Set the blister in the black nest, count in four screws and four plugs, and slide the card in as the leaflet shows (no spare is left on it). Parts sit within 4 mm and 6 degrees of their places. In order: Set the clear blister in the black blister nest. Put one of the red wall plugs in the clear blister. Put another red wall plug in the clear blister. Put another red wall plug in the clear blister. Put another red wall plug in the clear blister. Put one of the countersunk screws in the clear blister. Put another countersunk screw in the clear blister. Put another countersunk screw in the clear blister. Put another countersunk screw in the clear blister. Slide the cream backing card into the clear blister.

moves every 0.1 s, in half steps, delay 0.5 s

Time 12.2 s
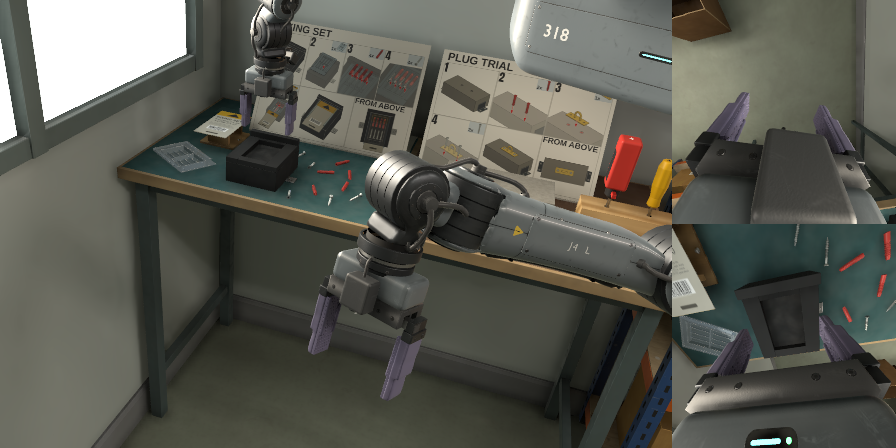C531 R475640585500600500596500471094e506501572 L519628384485596477423503563094e613598405

R392542496500430500500
R409546496501436502500
R426546498501446502500
R452534499501464502500
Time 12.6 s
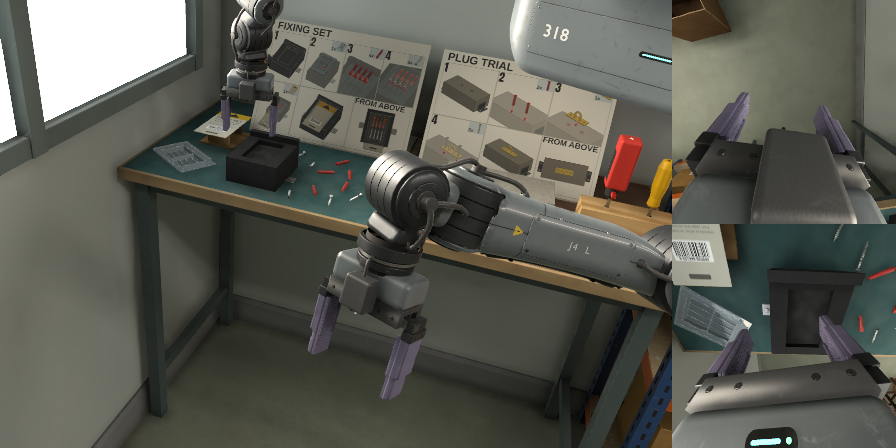C531 R459644584500600500600500506094e497511567 L519628384485596477423503563094e613598405

R474518499501482502500
R488506502
hold
R500500500500498500500
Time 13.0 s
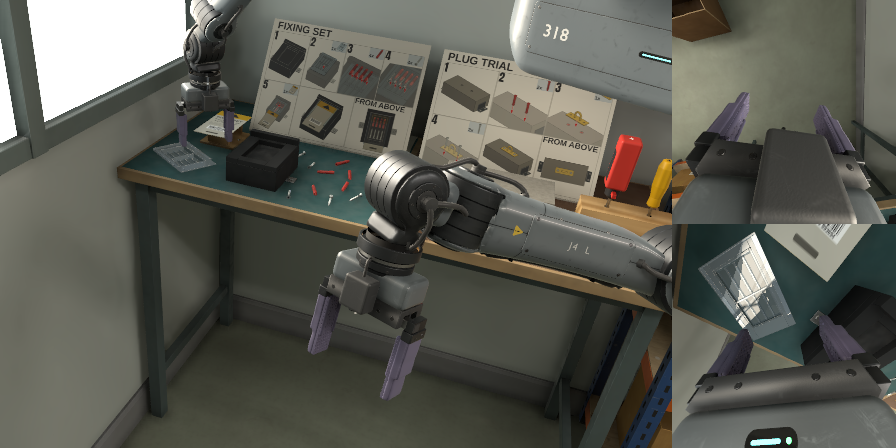C531 R439652583501600499587500550094e490527562 L519628384485596477423503563094e613598405

hold
hold
R502516493
R504532488503498501500
